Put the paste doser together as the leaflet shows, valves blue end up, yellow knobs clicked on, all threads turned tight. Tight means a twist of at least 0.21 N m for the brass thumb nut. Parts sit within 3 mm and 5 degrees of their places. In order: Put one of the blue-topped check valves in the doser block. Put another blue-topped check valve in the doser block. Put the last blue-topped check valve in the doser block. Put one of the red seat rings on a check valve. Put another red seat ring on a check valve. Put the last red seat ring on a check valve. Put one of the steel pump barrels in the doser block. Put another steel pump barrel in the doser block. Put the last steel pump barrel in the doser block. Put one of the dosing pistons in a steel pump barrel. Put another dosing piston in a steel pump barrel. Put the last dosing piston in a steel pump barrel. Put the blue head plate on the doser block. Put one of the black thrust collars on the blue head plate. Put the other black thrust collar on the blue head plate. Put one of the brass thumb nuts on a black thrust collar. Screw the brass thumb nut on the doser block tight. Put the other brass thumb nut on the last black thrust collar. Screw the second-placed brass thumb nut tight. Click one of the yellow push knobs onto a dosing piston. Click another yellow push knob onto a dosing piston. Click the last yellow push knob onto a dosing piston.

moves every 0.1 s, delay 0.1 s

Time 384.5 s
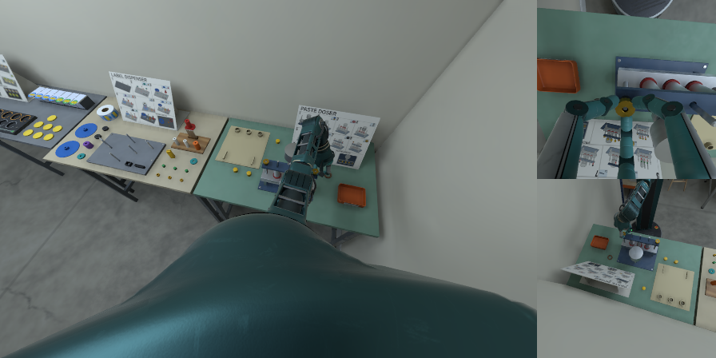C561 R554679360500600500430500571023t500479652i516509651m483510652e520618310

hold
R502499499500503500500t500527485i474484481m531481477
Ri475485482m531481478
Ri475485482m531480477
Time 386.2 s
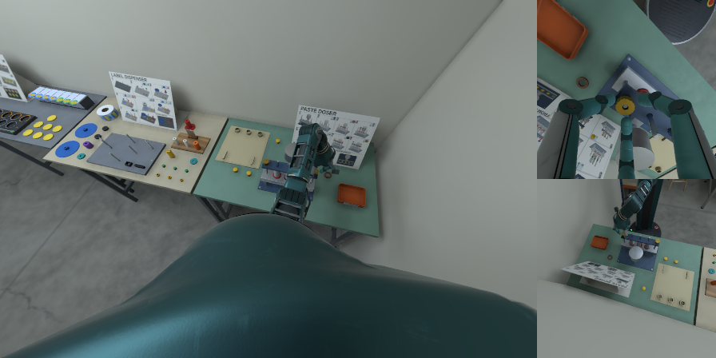C561 R554678360500600500400500509038t500472652i524514652m476514652e515629299

R500490500500489499500
R498486500501496500500
R497483501500495500500
R498483502500494500500
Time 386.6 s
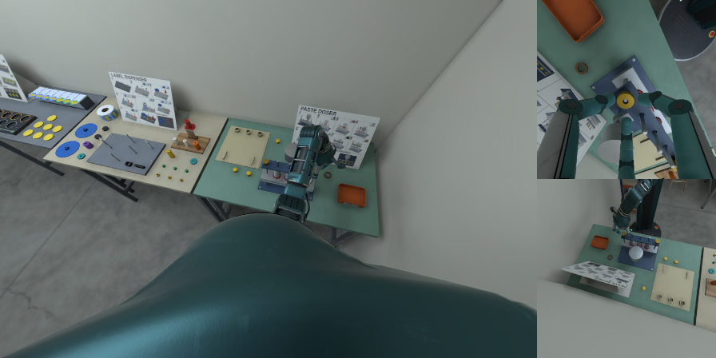C561 R554673359500600500402500478039t500472652i524514652m476514652e515633295

R498485502500494500500
R499492501
hold
hold
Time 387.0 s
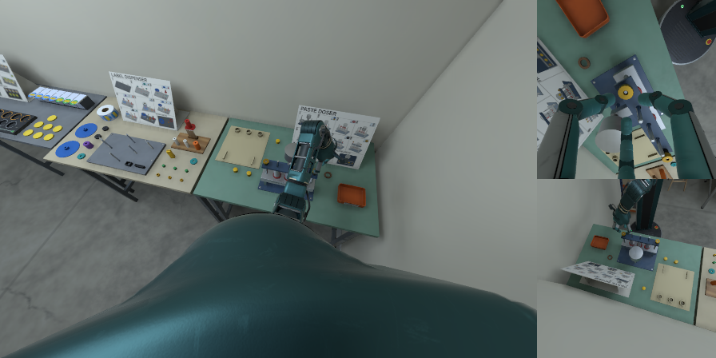C561 R553668360501600500404501472039t500472652i524514652m476514652e515632296

hold
hold
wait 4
B504500502
B514500508
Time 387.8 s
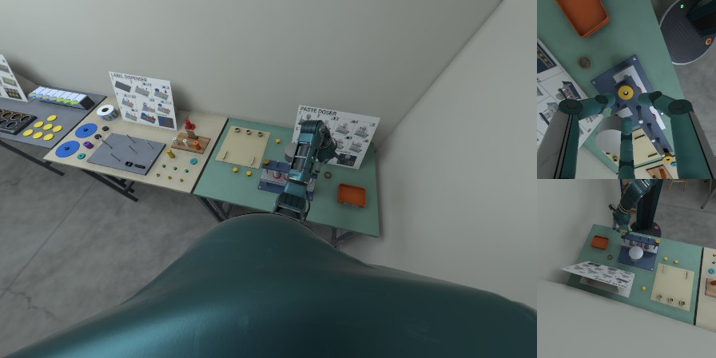C561 R553669360500600500404500472039t500472652i524514652m476514652e515632296

R500500501 B528500516
B541501524
R498503507499499500500 B551501530
B557502531
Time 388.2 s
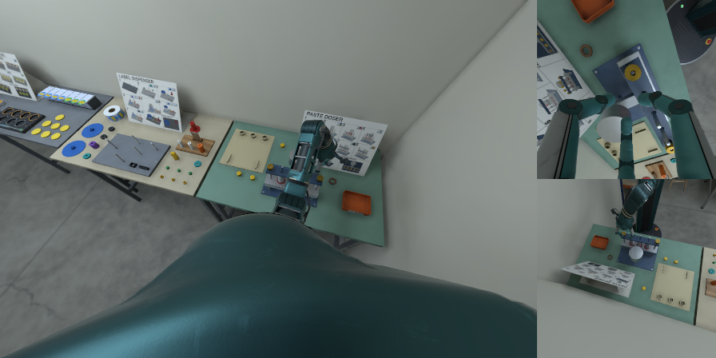C560 R553668361500600501404500472039t500472652i524514652m476514652e514632299

B557502531
B553501528
R500498496 B545501524
B533501519
